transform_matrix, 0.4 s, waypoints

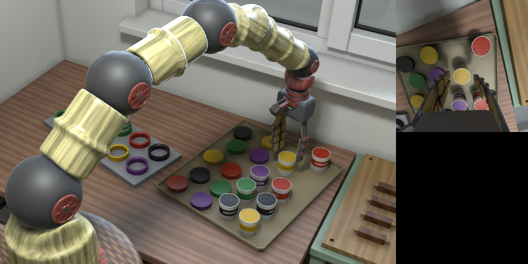R 785 18 85, -1 0 -100, 0 -100 0, 63. Base. Camera -318 -705 1117, 57 56 -60, 71 -70 2
matrix: 1.000 -0.002 -0.010 0.785 -0.002 -1.000 -0.001 0.018 -0.010 0.001 -1.000 0.085; gripper: 0.063
base: 0.000 0.000 0.000

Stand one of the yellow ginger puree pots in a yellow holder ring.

matrix: 1.000 -0.002 -0.011 0.785 -0.002 -1.000 -0.001 0.018 -0.011 0.001 -1.000 0.059
